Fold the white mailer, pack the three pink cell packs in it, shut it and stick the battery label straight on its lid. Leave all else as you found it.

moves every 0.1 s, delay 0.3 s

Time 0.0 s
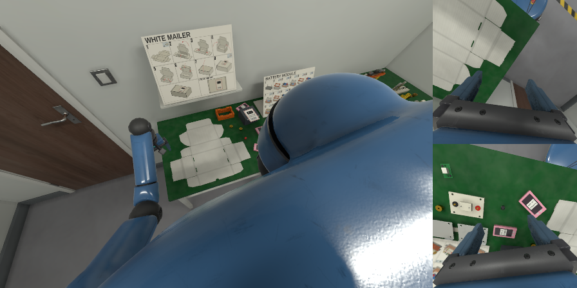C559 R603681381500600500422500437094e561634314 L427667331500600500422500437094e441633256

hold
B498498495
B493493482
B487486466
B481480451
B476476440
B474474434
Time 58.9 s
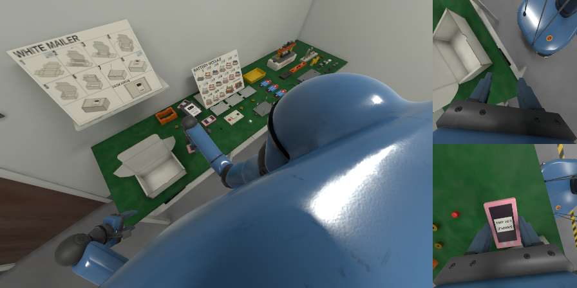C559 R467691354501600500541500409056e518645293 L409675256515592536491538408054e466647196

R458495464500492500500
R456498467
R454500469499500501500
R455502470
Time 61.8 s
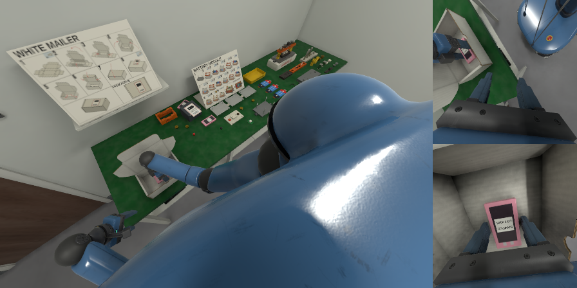C559 R421709317500600500564500423067e495639288 L409675256515592536491538408054e466647196

R509450500
R522451504500502501500
R536463508501504502500
R547478512502506502500
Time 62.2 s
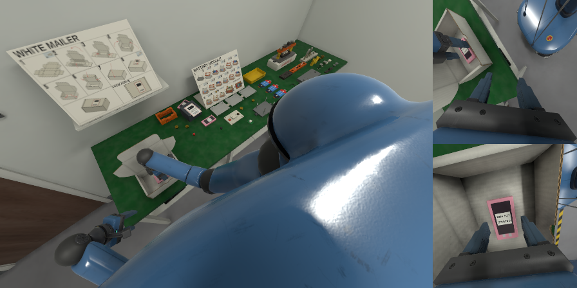C559 R423696316500600501564501423068e498640287 L410675256515592536491538408054e466647196

R553489515502507502500
R555492516502507502500
R555493516502507502500
R555493515502507502500
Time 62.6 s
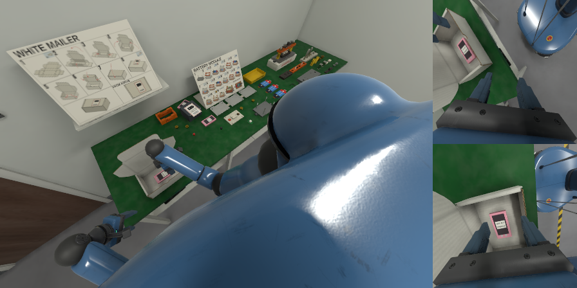C559 R439685320497600503559504419068e508644285 L409675256515592536491538408054e466647196

R555493515502507502500
R555493516502507502500
R555493516502507502500
R555493516502507502500
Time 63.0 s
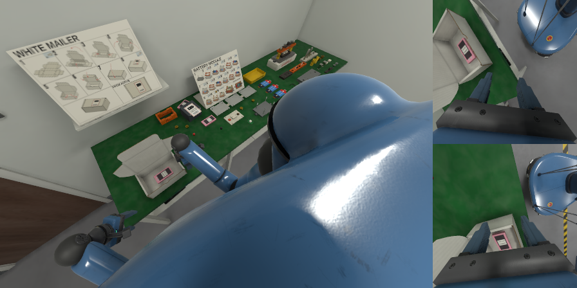C559 R463681327493600506550509414068e526648279 L409675256515592536491538408054e466647196

R555493516502508502500
R555493516502508502500
R555493515502507502500
R555493515502507502500
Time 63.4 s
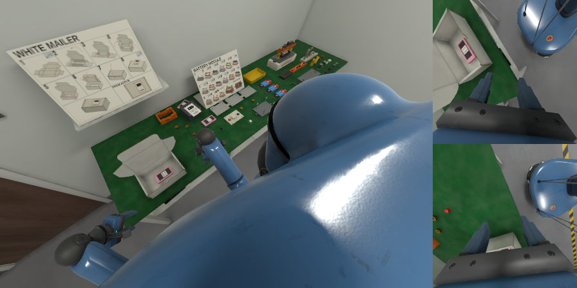C559 R486678334489599509540513409068e537649270 L409675256515592536491538408054e465647196

R543495512502505501500
R521498506
R505499503501501499500
hold
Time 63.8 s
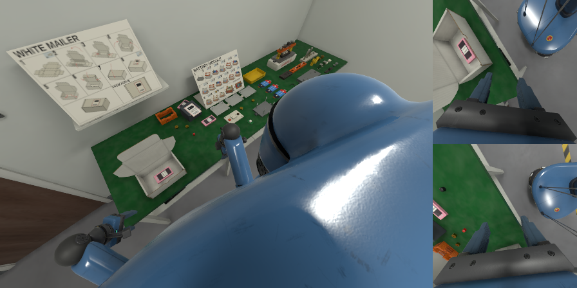C559 R510675340486598513529517406068e538648262 L409675256515592536491538408054e466647196

hold
hold
hold
B500496506
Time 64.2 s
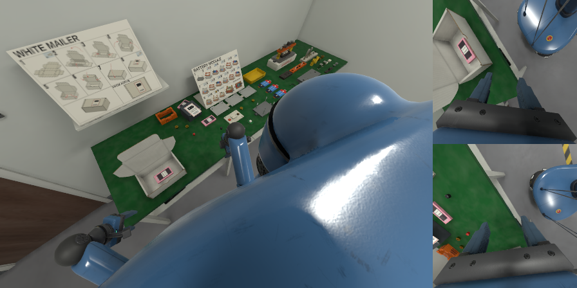C559 R513675341487598514528517406068e537648261 L409675256515592536491538408054e466647196

B500489516
B501481528
R502501501 L502499502500500500500 B502473538
B502466548
B502461557
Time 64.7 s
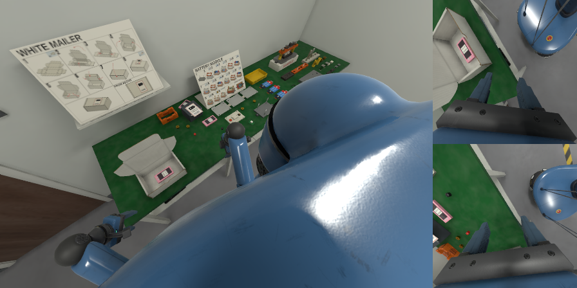C559 R513674341487598515528518406068e538648262 L410675256515592537491538408054e466647197

B503457564
B504453570
B505450574
B505448577
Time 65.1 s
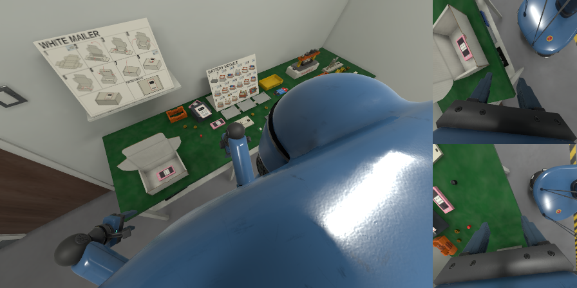C559 R513675341487598514528518406068e537648261 L409675256515592537491538408054e465647196

B505448577
B505448576
B504450574
B504453569
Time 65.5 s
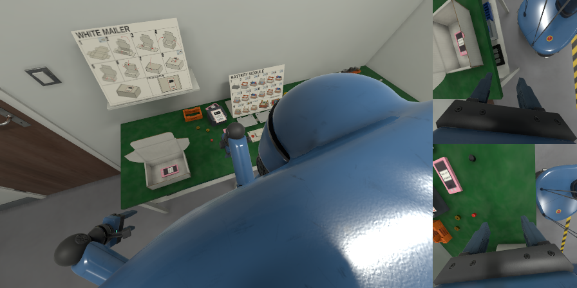C559 R513675341487598514528518406068e537648261 L409675256515592537491538408054e466647197

B503458563
L499501499 B503463556
B502469547
B501475537
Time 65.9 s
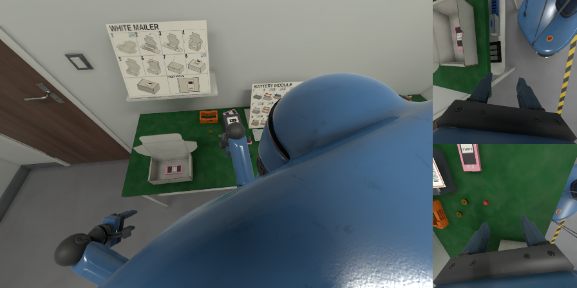C559 R512675341487598514528517406068e537648261 L409675256515592537491538408054e465647196

B500482526
B500490515
hold
hold
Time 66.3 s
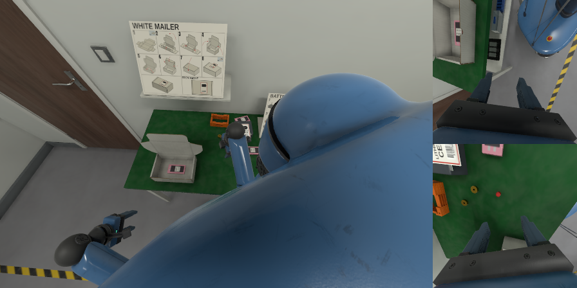C559 R512675341487598514528517406068e537648260 L409675255515592536491538408054e465647195

hold
hold
hold
hold
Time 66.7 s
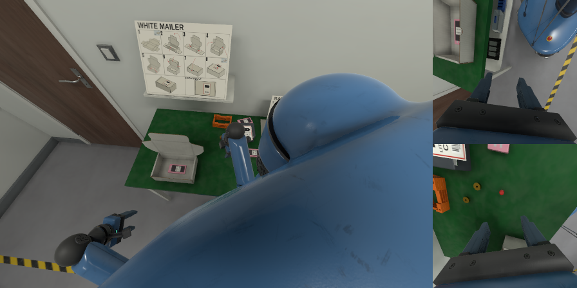C559 R513675341487598514528517406068e537648261 L410675256515592537491538408054e466647196

R501502500 L501501500
R500507500e500507500 L500507500e500507500
R499515499e500516501 L499516500e500516500
R499521499e500521500 L499522500e500521500
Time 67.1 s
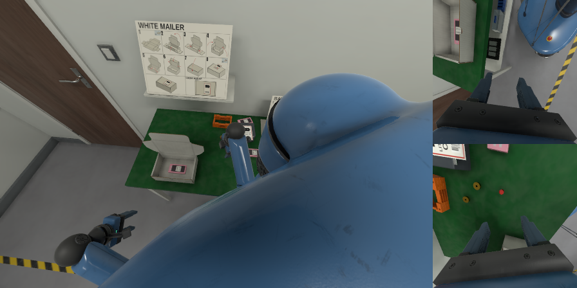C559 R513675341487598514528517406068e537648261 L409675256515592536491538408054e466647196

R500523500e500521499 L500523500e501521500
R501521501e500521500 L500520500e500520500
R501515500e499520502 L500514500e499520501
R500506500 L500506500
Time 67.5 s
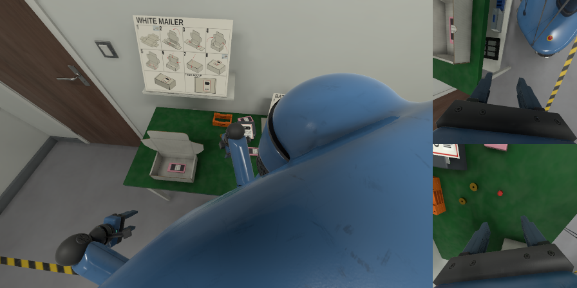C559 R513675341487598514528517406068e537648261 L410676256515592537491538408054e466647196

hold
hold
hold
hold
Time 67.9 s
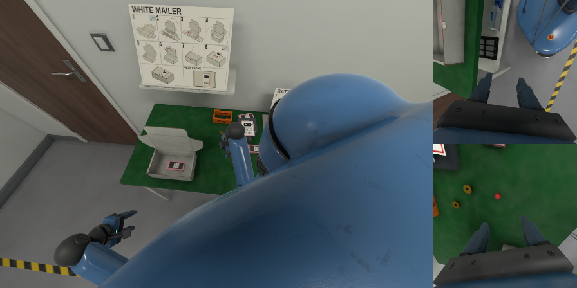C559 R513674341487598514528517406068e537648261 L409675256515592537491538408054e466647196

R524504506499505501500
R547507513497510503500
R556507516498512503500
R557507517499512502500
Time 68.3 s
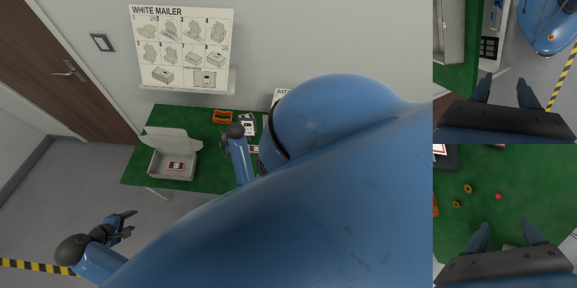C559 R517675342487598514526517405068e536648261 L410675256515592537491538408054e466647196

R557508517499512501500
R557508516498512501500
R556511515496513501500
R552516514494512502500
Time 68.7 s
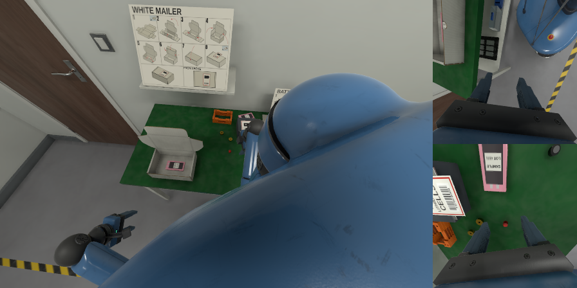C559 R538678348485598514510515402068e533649265 L409675256515592537491538408054e466647196

R537526509492507502500
R520531503490502503500
R508521500493500502500
hold
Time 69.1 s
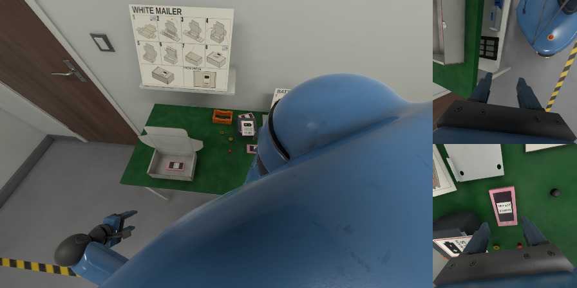C559 R562686354483598508492507401068e538649280 L409675256515592537491538408054e466647196

hold
hold
hold
hold
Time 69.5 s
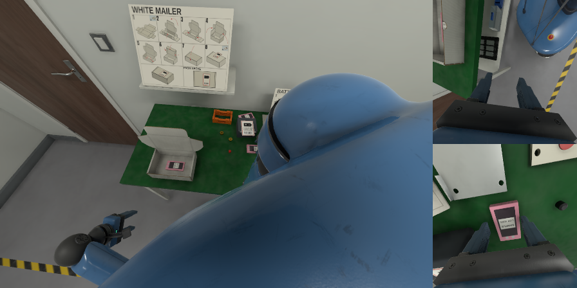C559 R564692355481598502492500400068e540648283 L409675256515592536491538408054e466647196

R500501499
R500503497
R500509497
R500514499
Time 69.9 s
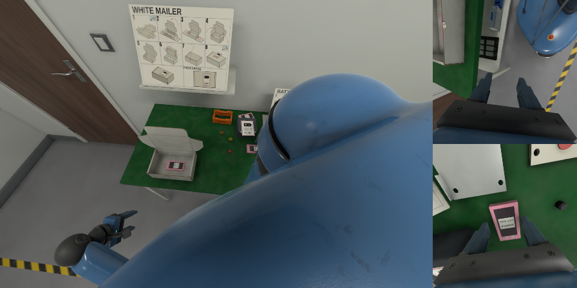C559 R564692354481598502492500400068e539648283 L409675256515592536491538408054e466647196

R500510500
hold
hold
R500501500500500500484
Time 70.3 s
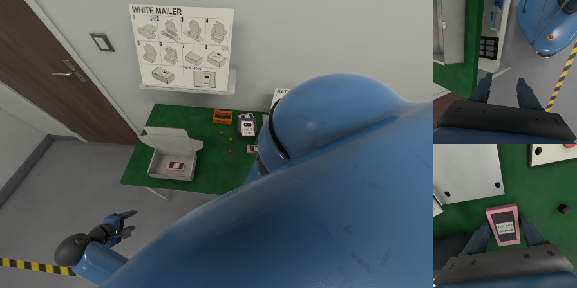C559 R564696354481598502492500400068e539648282 L410675256515592537491538408054e466647196

hold
hold
hold
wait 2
R495490499502500499500
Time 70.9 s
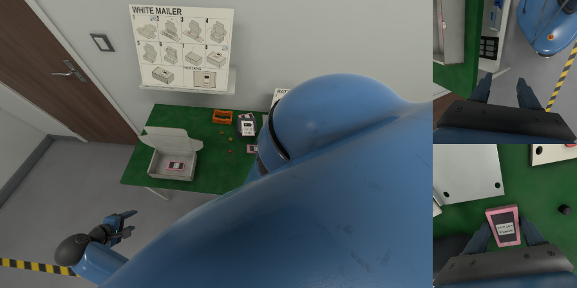C559 R564696354481598502492500400056e539649282 L410675256515592537491538408054e466647196

R484472496505501498495
R470465492506502498500
R455472489505501500500
R447481489503500501500
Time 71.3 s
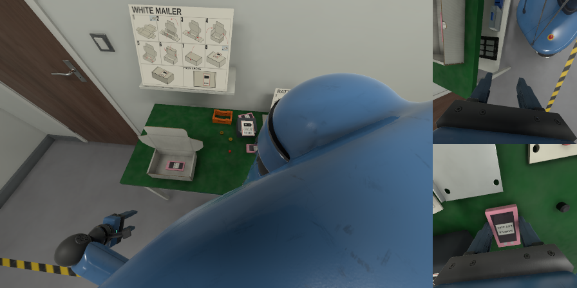C559 R562693353482598504491502400056e538649281 L409675256515592536491538408054e465647196

R445486488501500502500
R445489487500500503500
R445491485499500503500
R446493481498499503500
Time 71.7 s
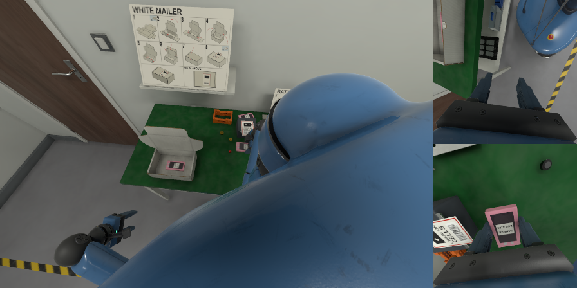C559 R543682349484598511490509401056e534649271 L410675256515592537491538408054e466647196

R447494476498499502500
R449493472498500502500
R452492467497500502500
R454493466497499501500
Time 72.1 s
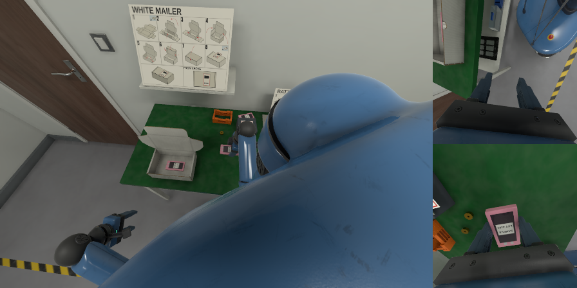C559 R519678341481598509490507401056e534648262 L409675256515592536491538408054e466647196

R452494469497499501500
R449496477497499501500
R445498489
R442500497498500500500
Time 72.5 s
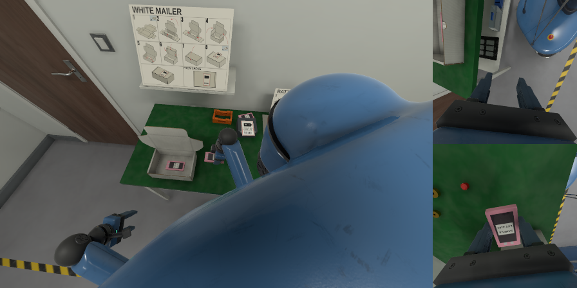C559 R495675326480598505491504401056e542648258 L409675256515592536491538408054e466647196

R442500501498500499500
R442500503498500499500
R442500503
R444500502
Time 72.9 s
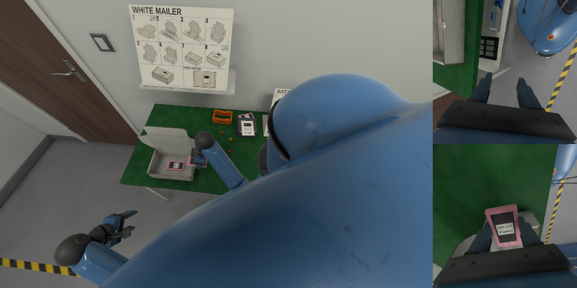C559 R471674323481598503491501400056e535649272 L409675256515592536491538408054e466647196

R449500502
R463500502
R482499501
hold
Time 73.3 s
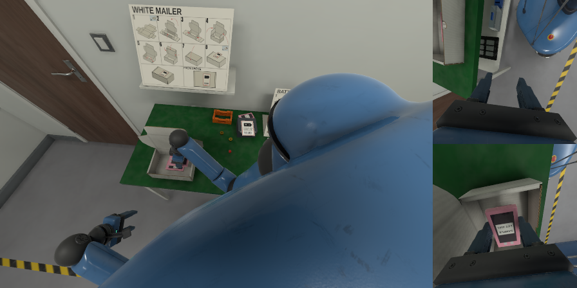C559 R450675324482598502491500400056e523648281 L410675256515592536491538408054e466647196

hold
R501500501
R501510501
R501527501
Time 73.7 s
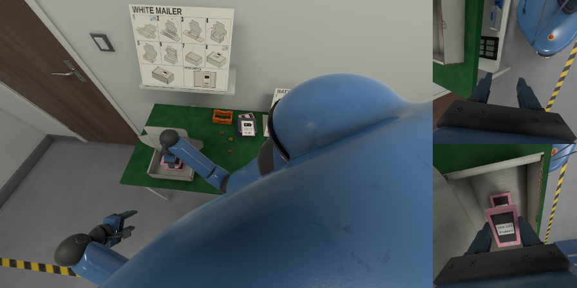C559 R443675325481598502491500400056e517647284 L410675256515592536491538408054e466647196

R501534501
R501530502
R501522502
R501516501
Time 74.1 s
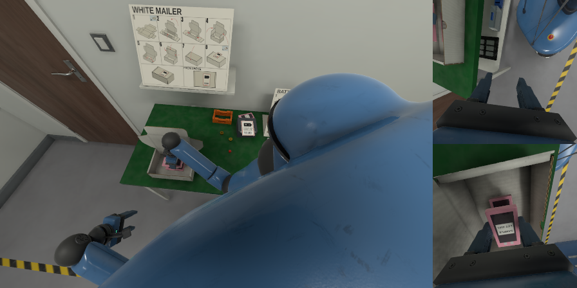C559 R444683325482598501491500400056e518647283 L410675256515592536491538408054e466647196

R500509500
R500503500
hold
hold
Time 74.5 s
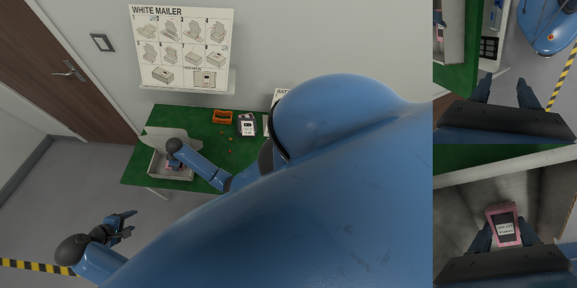C559 R444692326481598502491500400056e520648282 L409675256515592536491538408054e466647196

R500500500500500500512
hold
hold
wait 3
R498487499
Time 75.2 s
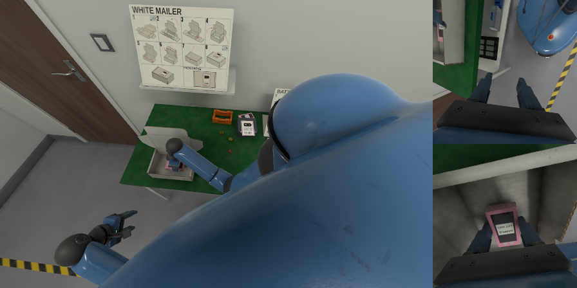C559 R444692326481598502491500400065e521648282 L409675256515592537491538408054e466647196

R495463498
R505454496
R528464493
R547479492
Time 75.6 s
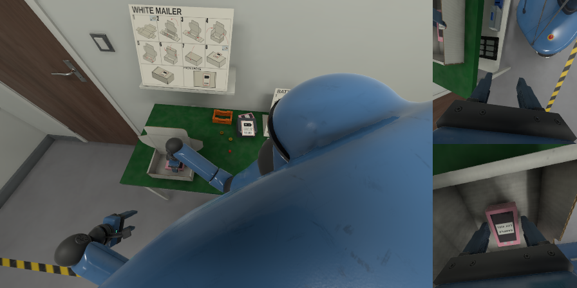C559 R443690326481598502491500400068e520648282 L409675256515592536491538408054e466647196

R557491492
R560499492500500500500
R560501492
R560501493500500500500
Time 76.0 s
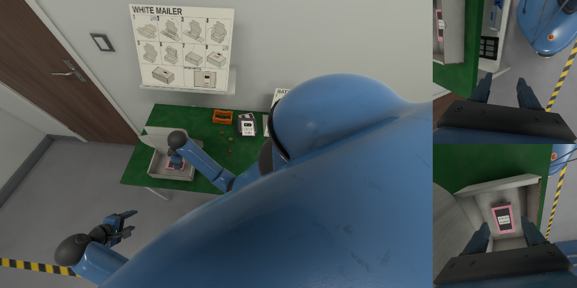C559 R454674323481598502491500400068e525648280 L410675256515592537491538408054e466647196

R560500493
R558500500501500499500
R555500513504499500500
R548499529507498500500
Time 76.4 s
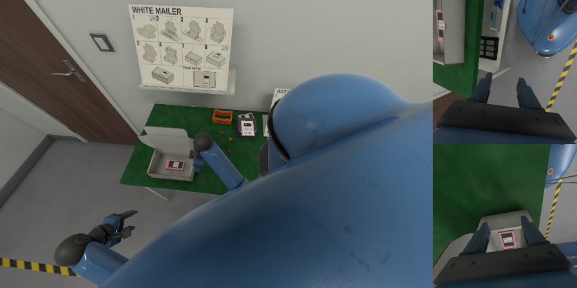C559 R479674320480598502491500400068e541649266 L409675256515592537491538408054e466647196

R539499544508497499500
R532499553508496497500
R529498556508496496500
R529498556506496495500
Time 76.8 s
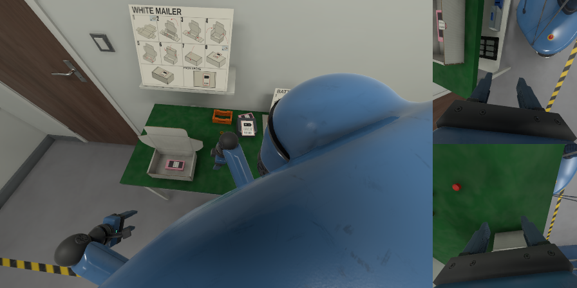C559 R502673326479598507493505400068e542646253 L409675256515592537491538408054e465647196

R530498555504496494500
R530498554503495494500
R529498554502495494500
R529498554501495494500
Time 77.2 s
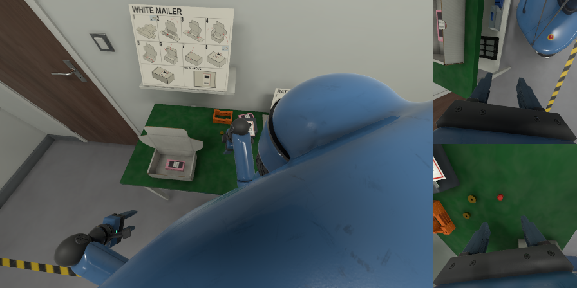C559 R516673348482597516499516401068e535649267 L410675256515592537491538408054e466647196

R529497554499495494500
R529497553497495494500
R529498553495494495500
R529498552493494496500
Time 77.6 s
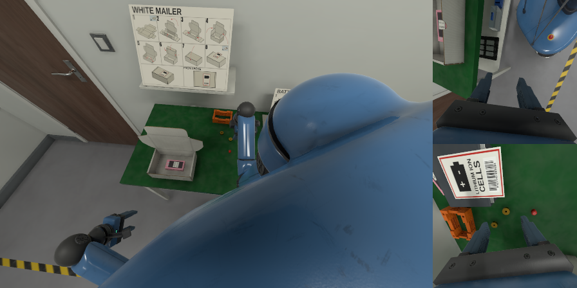C559 R528672372489598517509518402068e534648289 L409675256515592537491538408054e466647196

R529497551490494496500
R529498552492494497500
R529501553497494497500
R525515545500495497500
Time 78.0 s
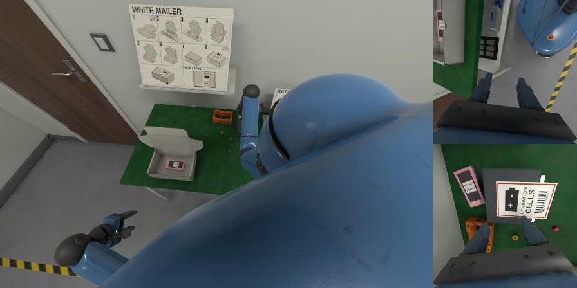C559 R542671397495600506519506402068e539635322 L409675256515592537491538408054e466647196

R517534531
R510546517501499499500
R504546507
R501534501501500499500
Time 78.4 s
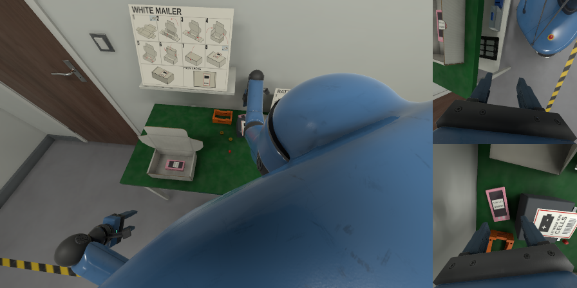C559 R552674416499600499527500404068e543622337 L409675256515592537491538408054e466647196

R500515500
R500503500
hold
hold
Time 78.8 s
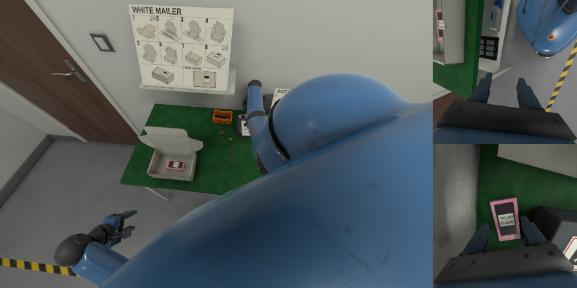C559 R555691420500600499528499404068e544615343 L409675256515592536491538408054e466647196

hold
R499501498500501500500
R498503496500503500500
R498509496
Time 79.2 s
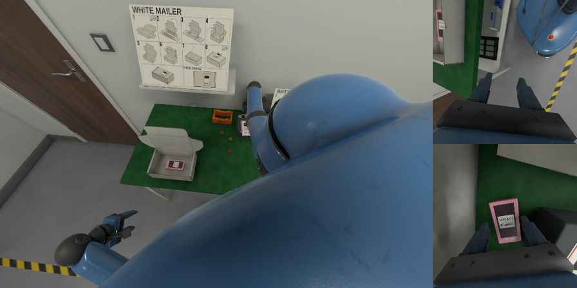C559 R555692420500600500527500404068e544615343 L409675256515592537491538408054e466647196

R499513498
R500509500
hold
R500500500
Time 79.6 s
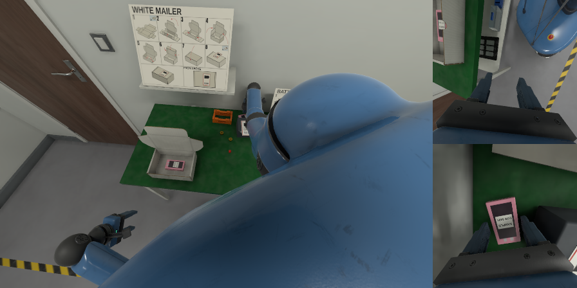C559 R554694419500600500525500403068e544617342 L409675256515592536491538408054e466647196

hold
hold
hold
R500500500500500500485
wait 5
